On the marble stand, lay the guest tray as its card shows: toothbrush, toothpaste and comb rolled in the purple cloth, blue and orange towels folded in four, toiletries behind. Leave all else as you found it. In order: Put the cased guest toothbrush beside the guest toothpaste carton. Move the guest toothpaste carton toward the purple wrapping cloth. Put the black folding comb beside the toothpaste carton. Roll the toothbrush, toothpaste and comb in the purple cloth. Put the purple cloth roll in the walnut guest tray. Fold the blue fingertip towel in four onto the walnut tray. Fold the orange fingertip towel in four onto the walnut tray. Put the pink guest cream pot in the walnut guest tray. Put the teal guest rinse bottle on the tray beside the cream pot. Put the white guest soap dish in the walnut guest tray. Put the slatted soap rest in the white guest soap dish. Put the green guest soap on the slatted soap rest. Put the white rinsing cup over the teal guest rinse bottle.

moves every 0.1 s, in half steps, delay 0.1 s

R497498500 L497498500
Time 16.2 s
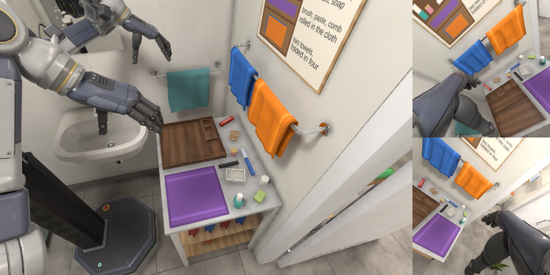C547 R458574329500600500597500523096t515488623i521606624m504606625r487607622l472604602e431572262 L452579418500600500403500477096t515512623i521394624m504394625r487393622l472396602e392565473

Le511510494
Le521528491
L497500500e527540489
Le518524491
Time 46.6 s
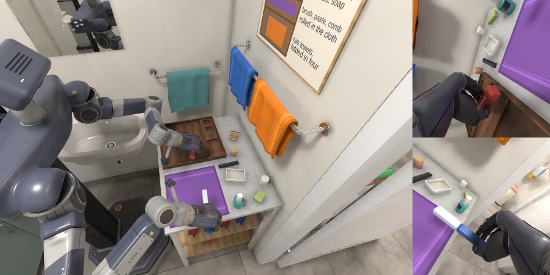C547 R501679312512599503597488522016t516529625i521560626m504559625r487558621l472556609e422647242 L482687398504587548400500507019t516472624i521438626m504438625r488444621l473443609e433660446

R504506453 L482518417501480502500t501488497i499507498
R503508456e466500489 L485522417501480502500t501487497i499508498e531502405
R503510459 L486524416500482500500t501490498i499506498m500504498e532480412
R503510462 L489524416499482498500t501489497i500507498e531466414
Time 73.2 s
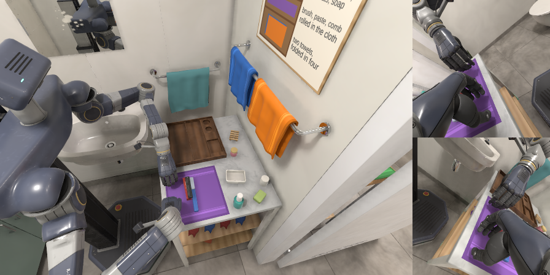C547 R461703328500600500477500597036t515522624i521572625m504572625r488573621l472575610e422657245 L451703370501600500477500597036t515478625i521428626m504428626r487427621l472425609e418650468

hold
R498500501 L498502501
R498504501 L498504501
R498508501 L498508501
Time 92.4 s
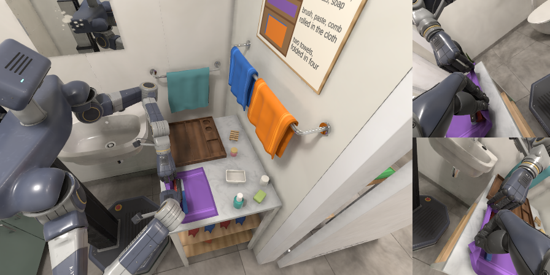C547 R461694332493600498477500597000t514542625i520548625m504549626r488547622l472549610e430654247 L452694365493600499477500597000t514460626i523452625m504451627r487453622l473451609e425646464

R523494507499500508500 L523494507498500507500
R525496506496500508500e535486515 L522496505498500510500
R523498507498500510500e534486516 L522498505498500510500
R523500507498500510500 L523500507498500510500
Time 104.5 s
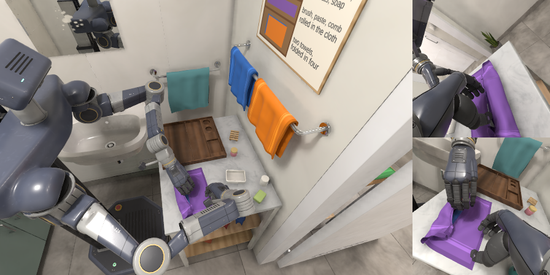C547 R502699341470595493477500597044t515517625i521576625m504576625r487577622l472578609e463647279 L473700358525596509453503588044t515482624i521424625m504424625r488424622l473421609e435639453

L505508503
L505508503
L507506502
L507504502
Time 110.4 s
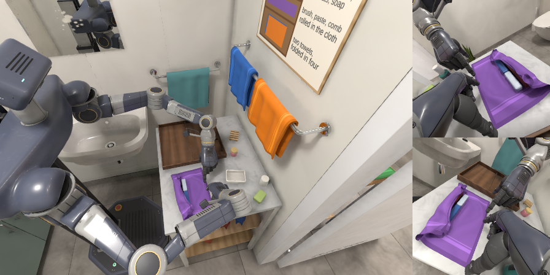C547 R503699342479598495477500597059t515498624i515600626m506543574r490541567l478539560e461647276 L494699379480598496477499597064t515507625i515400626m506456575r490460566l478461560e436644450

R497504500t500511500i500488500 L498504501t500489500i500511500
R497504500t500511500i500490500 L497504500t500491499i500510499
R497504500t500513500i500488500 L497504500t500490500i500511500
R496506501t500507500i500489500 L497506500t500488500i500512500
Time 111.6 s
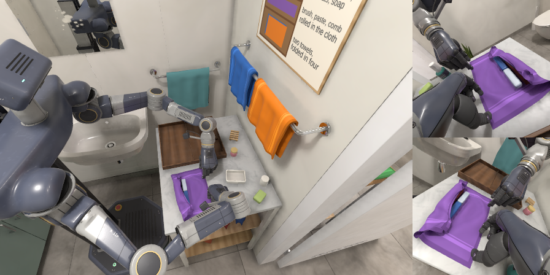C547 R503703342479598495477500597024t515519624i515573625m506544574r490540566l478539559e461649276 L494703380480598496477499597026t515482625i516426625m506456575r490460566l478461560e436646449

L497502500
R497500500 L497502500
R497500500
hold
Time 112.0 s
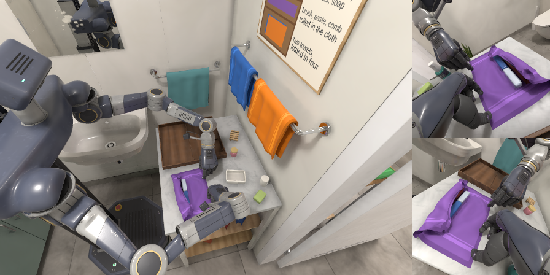C547 R503704342479598495477500597025t515519624i515574626m506543575r490540566l478539559e461650276 L494704379480598496477500597025t515481625i516426625m506456575r490460566l478461560e436646449

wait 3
R498502501 L498500501
R498504501 L498504501
R498508501 L498510501500496500500
R498512501 L500512503
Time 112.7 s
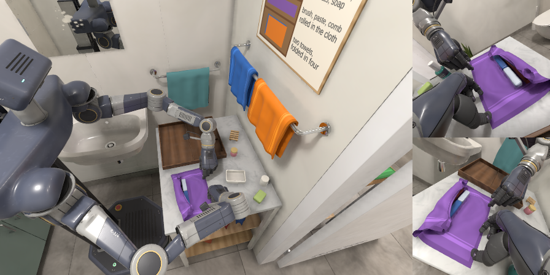C547 R504704342479598495477500597025t515519624i515574626m506543575r490540566l478539559e461650277 L494704380480598496477500597025t515481625i516426625m506456575r490460566l478461560e436647449

R498514501 L500512503499496498500
R498512501 L501512502499496498500
R498510501e501498504 L500510503500496500500
R498506501 L498508501
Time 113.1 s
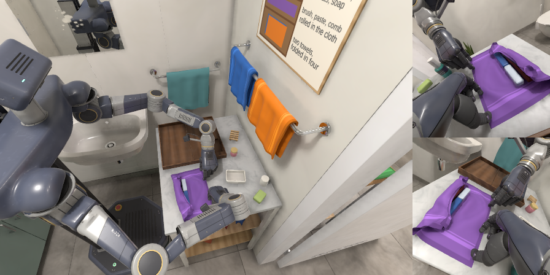C547 R504708342479598495477500597025t515519624i515574626m506543575r490540566l478539559e461651277 L494707380480598494473500596025t515481625i516426625m506456575r490460566l478461560e435648449

L498504501500498500500
hold
Ri499501500
hold
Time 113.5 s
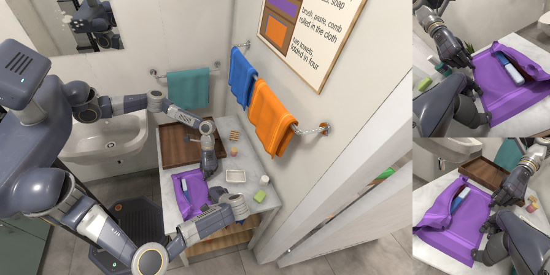C547 R504708342479598495477500597025t515519624i516574626m506543575r490540566l478539559e461651277 L494708380480598494472500596025t515481624i516426625m506456575r490460566l478461560e435649449

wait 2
R497502503t499505500i500494500 L499502498t500495500i500505500
L499502496
R497502505t500506500i500494500 L499502496
R497504505t500506500i500494500 L499502496t499494500i499505500
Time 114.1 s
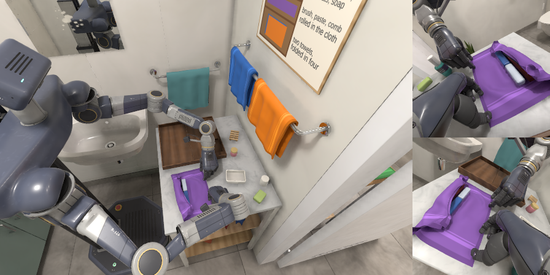C547 R504708342479598495477500597020t515522625i515570626m506543575r490540566l478539559e461651278 L495708380480598495472500596022t516479625i516429626m506456575r490460566l478461560e436649449

R497504505i500494500 L498502494i499505500
R497504505t499506500i500493500 L499502493t499494500i499506500
R497504505t500506500i501493500 Lt500494500i501507500
R498504504t500506499i501492499 L499502496t500493500i501507500
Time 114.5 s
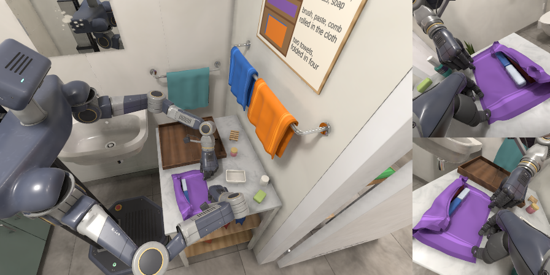C547 R503708344479598495477500597013t515526625i515564626m506543575r490540566l478539559e461651278 L495708378480598495472500596016t515476625i515434626m506456575r490460566l478461560e436649448

R498504504t500507499i501492499 L499502496t500493499i501507499
R495504504i500492499 L501502494t500493499i501508499
R495502504t499504500i500494500 L499502496t499493499i500507499
R497502505t499504500i501495500 L499502496
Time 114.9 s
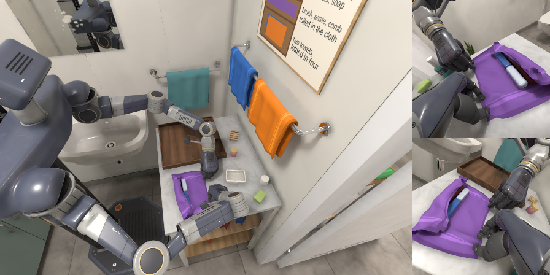C547 R503708344479598495477500597004t516531624i516556625m506543575r490540566l478539559e461651278 L495708377480598495472500596005t516469625i516443625m506456575r490460566l478461560e437649447

R497502505t499505500i501495500 L499502496t499495500i500504500
R497504505t499506500i501495499 L501502494t499495500i500504500
R495504507t499506500i500495499 L499502493t499495500
R495504507t499507500i500497499 L499502493t499494499i500504499
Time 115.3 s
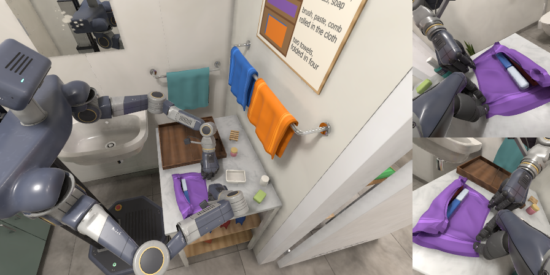C547 R503708345479598495477500597000t516534625i517549625m506543575r490540566l478539559e461651279 L495708377480598495472500596000t516465625i516447626m506456575r490460566l478461560e437649446

R495504507502500499500t499509499 Lt500494499i501504499
R497504505t499510499 L499502496t500494499
R497504505500500500500t500508498i500498500 Lt500494500
Rt500512496i501493497m500500498r500500499l501500499 Lt499497500i500504499
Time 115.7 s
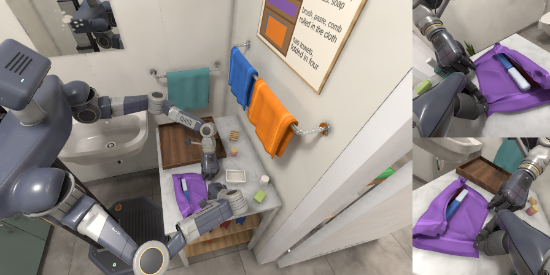C547 R503707346480598495477500597000t515537626i517551626m506543575r490540566l478539559e461651279 L496708376480598495472500596000t515462625i517448626m506456575r490460566l478461560e437649446

Rt501514495i502489496m500500497r500500497l501500497
Rt501515495m500500497 Lt500495498i500502499
Rt501517495i502490496m500500497r500500497 Lt500490497i501506498m500500498r500500498l500500499
Rm500500497r500500497l501500498 Lt501486496i502509497m500500497r500500497l501500497
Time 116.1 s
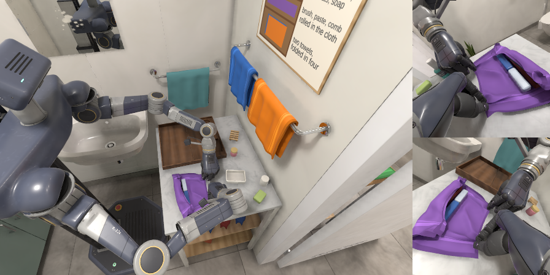C547 R503708347480598495477500597000t515536626i517549625m506544572r491540563l479539557e461651279 L496708375480598494472500596000t515463626i517449625m506456574r490460566l478461560e437649446

Rm500500497l501501498 Lt501484496i502510497m500500497
Rm500500497r499500497l500501498 Lm500500497r500500497l501499497
Rm500500497r499500497l500500498 Lm500500497r500500497l501499497
Rm500500497l500500498 Lm500500497
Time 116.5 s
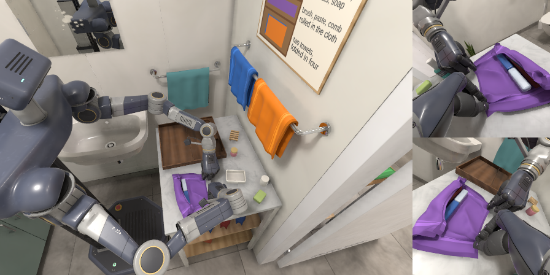C547 R503708347480598495477500597000t516536626i518549625m506544568r490540560l479540554e461651279 L496708376480598494472500596000t516461626i517448626m506456571r490460563l479460556e437649446

Rm500500497r500501497l500501498 Lm500500497r500500497l500500498
Rm500500497 Lm500500497l500500498
Rm500501498l500501499 Lm500500497r500499497l500500498
Rm500501498r500501499l500501499 Lm500500497r500499497l500499498
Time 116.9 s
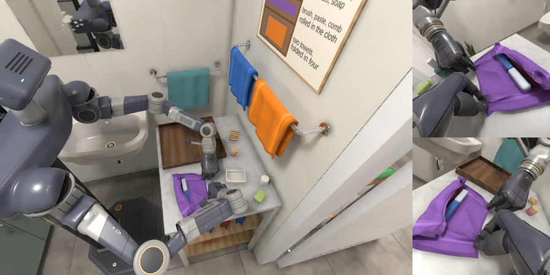C547 R503708347480598495477500597000t516536626i518549625m506544564r490541557l479541552e461651279 L496708376480598494472500596000t516461626i517447626m506456567r490460560l479460554e437649446

Lm500500497l500499498
Rr500502499 Lm500499498r500499498
Lm500499498r500499499l500499499
hold
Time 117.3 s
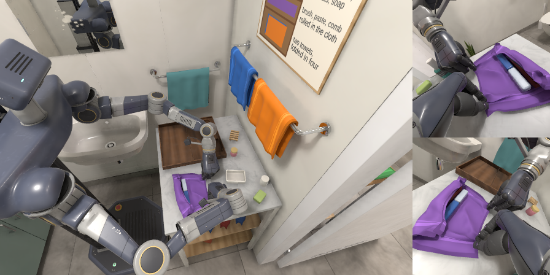C547 R503708347480598495477500597000t516536626i518549625m506545563r490543556l478542551e461651279 L496708376480598494472500596000t516461626i517447626m506455563r490457556l478458551e437649446

Lr500498499
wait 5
R496500498502502499500 L496498498500500497500
R496496498500504497500 L496494498500502497500
R496488498501504494500 L494486499501502494500e501488507
R493478498502504493500t500516496i501491497 L493478501501502492500t500489497i501509497m500500501r499500501
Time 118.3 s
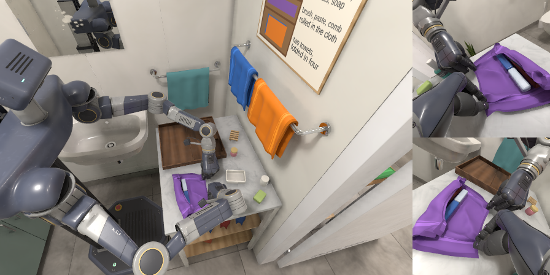C547 R503707346481598496479500598000t516536626i518549625m506545563r490543556l478542551e460651277 L496707375481598495473500596000t516461626i517447626m506455562r490457556l478458551e437647447

R490474498502504490500t500513497i501494498m500500501r500500501l500500501 L490476500502502490500t499491497i500508497m500501503r499501502l501501502
R490476498503502487500m500500503r500499502l501499502 L489474499504500489500m500501504r500501503
R487476497504500486500i501493498m500499504r500499503l501499503e487490474 L487476497504500486500t500491497r500501503l501501503
R483476498503500485500r500499503 L485476497503500485500m500500502
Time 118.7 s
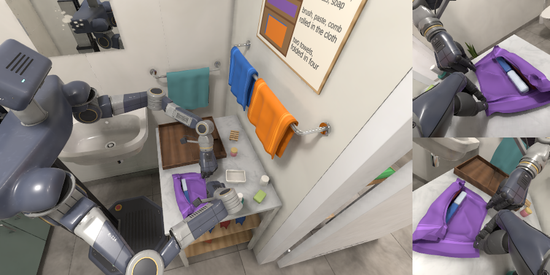C547 R502702346489599498481500598000t516537626i518551625m506545565r490542557l478541552e457650271 L494702375489599497473500596000t515460626i516447626m506456566r490458558l479459553e435644452

R480476498503500485500m500500502 L482476497503500485500
R479478496503500485500 L479478496503500485500m500500501
R479478496503500485500m500500501 L479480496503500485500m500500501r500501501
R479480496503500485500l500499501 L479480496504500486500
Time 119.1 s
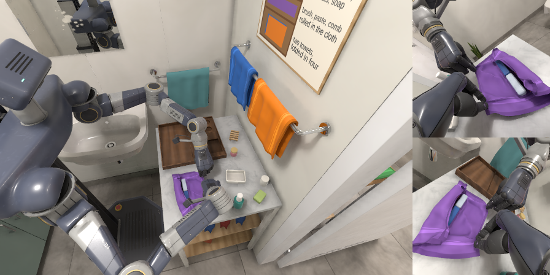C547 R498697345501600500481500598000t515538626i517552626m506544567r490542560l479541554e452649264 L491697374501600500474500596000t515460626i516446626m506456567r490458560l479459554e433640457

R479482496501500486500 L478482498504500486500e491472518
R478482495503500487500 L476482496504500486500
R476484496503500487500 L476484496504500486500
R475484494503500487500e478494476 L475484494503502487500
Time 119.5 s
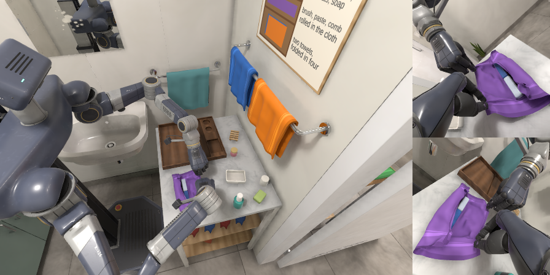C547 R494693344512599502481500598000t515538626i517552626m506544568r490542560l478540555e447649258 L487693374512599504473500596000t515460626i516446626m506456568r490459560l479459554e431634460

R473486496503500487500 L475486494503500487500
R473490496501500486500 L473490496503500487500
R473492496501500486500 L473490496504500486500
R473490496504500486500 L473490496504500486500
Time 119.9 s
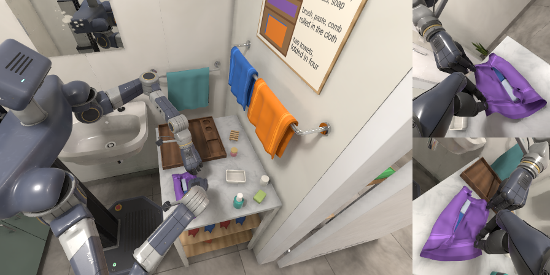C547 R489691343522598504481501598000t515538626i517552626m506544568r490542560l478540555e442649253 L482691373521598506474500596000t515460626i516446626m506456568r490459560l479459554e429630463

R472492494504500486500 L472492494504500486500e497476503
R472494494503500487500 L472494494503500487500e497476503
R473494496501500489500 L472496494501500489500
R476496496501500489500 L475496494502500490500
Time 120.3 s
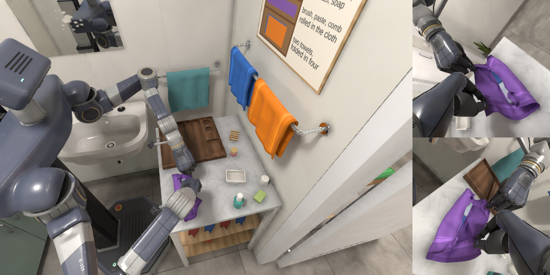C547 R484689342532595506481500598000t515538626i517552626m506544568r490542560l478540555e435650249 L477689371531595509474500596000t515460626i516446626m506456568r490459560l479459554e428625464

R480498498501500492500 L482498497504500492500
R486498499501500494500 L486498499502500493500
R492498499
hold
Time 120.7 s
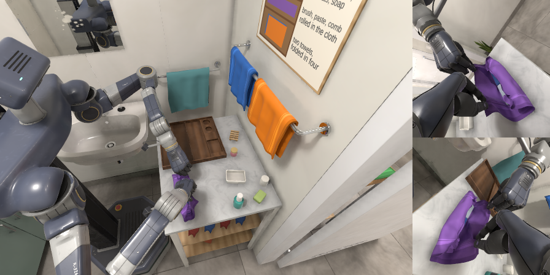C547 R481689341537593507481500598000t515538626i517552626m506544568r490542560l478540555e431651247 L474689370536593510474500596000t515460626i516446626m506456568r490459560l479459554e427625464

hold
hold
L497498500
hold
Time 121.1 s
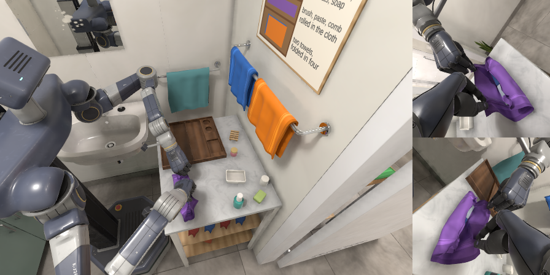C547 R481689341537593507481500598000t515538626i517552626m506544568r490542560l478540555e431651247 L474689371536593510474500596000t515460626i516446626m506456568r490459560l479459554e427625464

hold
hold
hold
hold
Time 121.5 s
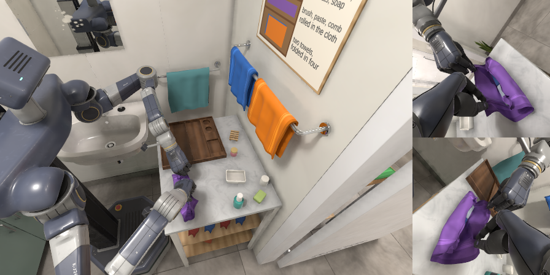C547 R481689341537593507481500598000t515538626i517552626m506544568r490542560l478540555e431651247 L474688370536593510474500596000t515460626i516446626m506456568r490459560l479459554e427625464

hold
hold
R494500499502500499500 L494500499500500497500
R489500499502500496500 L489502499
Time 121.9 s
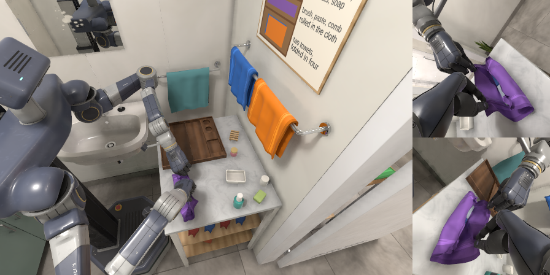C547 R481689341537593507481500598000t515538626i517552626m506544568r490542560l478540555e431651247 L474688370536593510474500596000t515460626i516446626m506456568r490459560l479459554e427625464

R483502498501500494500 L482504497502500496500e500500503
R482504497501500492500 L479504496502500493500e500502503
R478504495501500492500 L476504496502500490500e500508503
R475506494501500492500 L475506494501500492500
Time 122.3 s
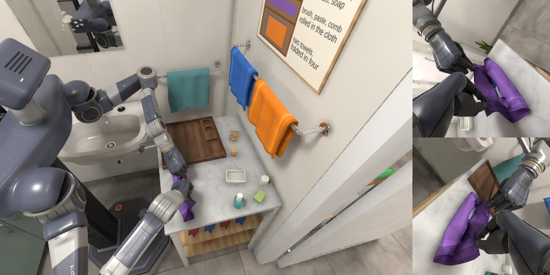C547 R478690340541591508481500598000t515538626i517552626m506544568r490542560l478540555e426653245 L470689370540591511474500596000t515460626i516446626m506456568r490459560l479459554e427626464

R476506496502500493500 L475508494502500493500
R476508496502500493500 L476508496502500493500
R476508496502500493500 L476508496502500493500
R476510496501500494500e475504492 L476510496502500493500
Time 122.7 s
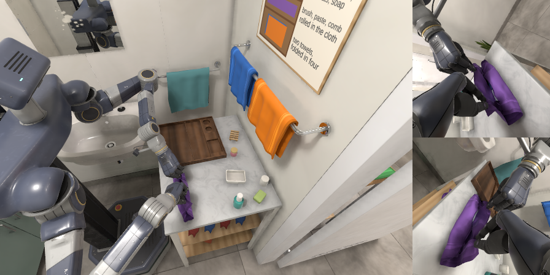C547 R473691339546588509481500598000t515538626i517552626m506544568r490542560l478540555e418656243 L466691369545588512474500596000t515460626i516446626m506456568r490459560l479459554e428631464

R478510498501500494500 L478510495502500493500
R479512496501500494500 L479512496501500494500
R479514496501500494500 L479514496502500496500
R479514496501500494500 L479514496502500496500
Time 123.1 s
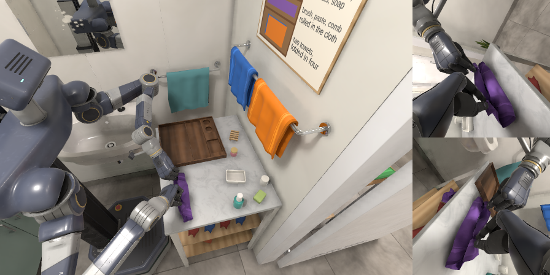C547 R469694338550586510481500598000t515538626i517552626m506544568r490542560l478540555e412658242 L462694368549586513474500596000t515460626i516446626m506456568r490459560l479459554e428637463

R481514495501500494500 L479514496502500493500
R482514497501500494500 L480516498502500493500e502520493
R483516498501500494500 L482516497502500493500
R486514499501498494500 L486514496501500494500
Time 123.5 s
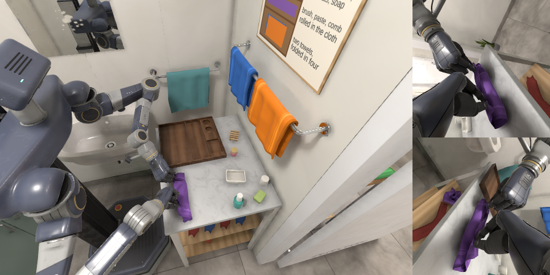C547 R465697337554584510481500598000t515538626i517552626m506544568r490542560l478540555e405660242 L458697367553584515473500596000t515460625i516446626m506456568r490459560l479459554e428642462

R489510499502500496500 L489512499500500497500
R492508499502500496500 L492508499500500497500
L494504499
hold
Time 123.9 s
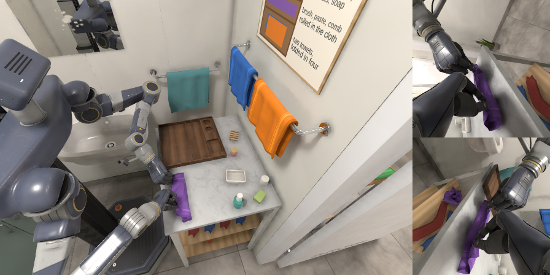C547 R464700337557582511481500598000t515538626i517552626m506544568r490542560l478540555e401661242 L456699366555582515474500596000t515460625i516446626m506456568r490459560l479459554e428645461

hold
hold
hold
L500500503
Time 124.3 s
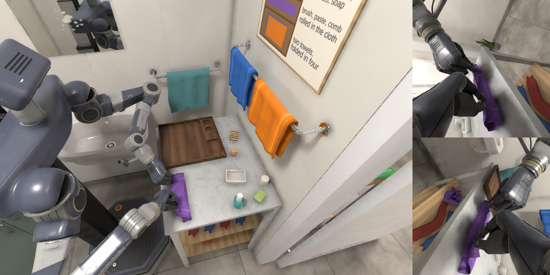C547 R464700337556582511481500598000t515538626i517552626m506544568r490542560l478540555e401660242 L456699366555582515473500596000t515460625i516446626m506456568r490459560l479459554e428645461

hold
hold
hold
hold
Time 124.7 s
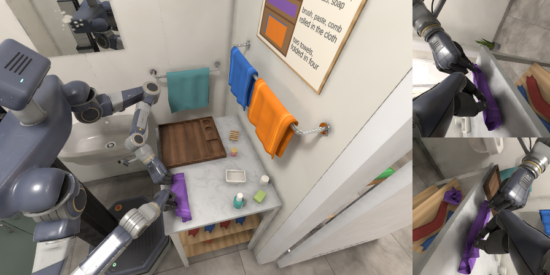C547 R464700337556582511481500598000t515538626i517552626m506544568r490542560l478540555e401660242 L456700367555582515473500596000t515460625i516446626m506456568r490459560l479459554e428645461

hold
hold
hold
hold
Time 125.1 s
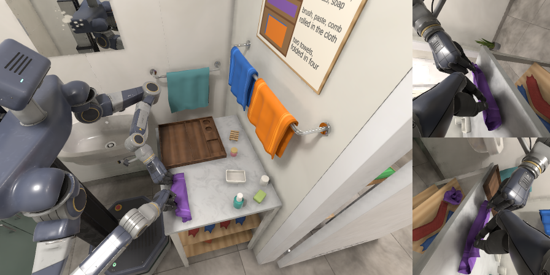C547 R464700337556582511481500598000t515538626i517552626m506544568r490542560l478540555e401660242 L456700366555582515473500596000t515460625i516446626m506456568r490459560l479459554e428645461

hold
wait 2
R494502499 L496500501
R492504499 L492502499502500499500
R489506499500500497500e489496499 L489506499500500497500
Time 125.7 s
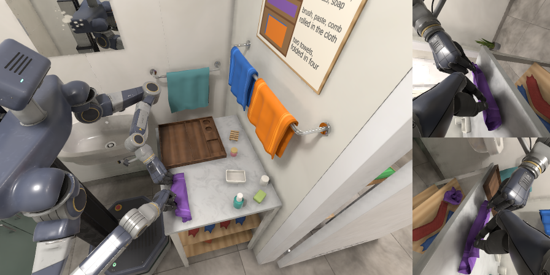C547 R463700337556582511481500598000t515538626i517552626m506544568r490542560l478540555e400660242 L456700367555582515473500596000t515460625i516446626m506456568r490459560l479459554e428645461

R489508499e491488495 L489510499500500497500
R489512496e495484494 L487514500
R490514498e499484493 L490514500
R493516498e502484493 L493514501
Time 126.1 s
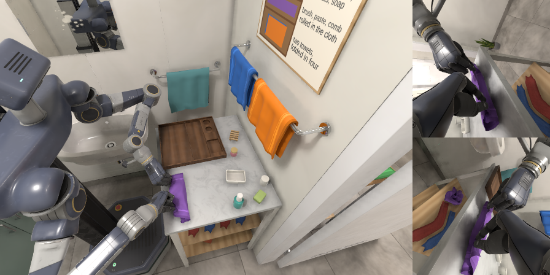C547 R461702336557581511481500598000t515538626i517552626m506544568r490542560l478540555e398658240 L454702366556581516473500596000t515460625i516446626m506456568r490459560l479459554e427649461

R496514498e506486495 L496514501
R497512500e511486494 L496512501
R497508500e511486494 L496510501
Re506492498
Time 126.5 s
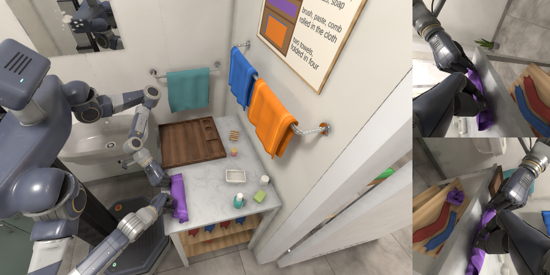C547 R461705336557581511481500598000t515538626i517552626m506544568r490542560l478540555e400654239 L453705366556581516473500596000t515460625i516446626m506456568r490459560l479459554e426651461

hold
hold
hold
hold
